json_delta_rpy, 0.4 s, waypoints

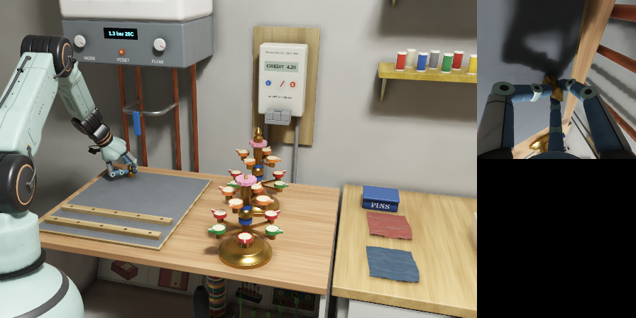R 636 70 38, 45 -30 -84, 69 -48 54, 10, tips 0 -16 133, 11 4 148, -11 4 148. Base. Camera -695 -660 676, 90 23 -38, 25 -97 0

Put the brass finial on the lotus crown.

{"arm": {"position": {"x": -65.5, "y": -45.2, "z": 18.0}, "rotation": {"roll": 0.1, "pitch": 0.3, "yaw": -16.3}, "grip": 0.00, "thumb": {"thumb_x": 0.0, "thumb_y": 0.9, "thumb_z": 0.3}, "index": {"index_x": -9.1, "index_y": -3.0, "index_z": -4.0}, "middle": {"middle_x": 8.5, "middle_y": -3.0, "middle_z": -3.8}}, "base": {"forward": -0.1, "left": 0.0, "turn_left": 0.0}}
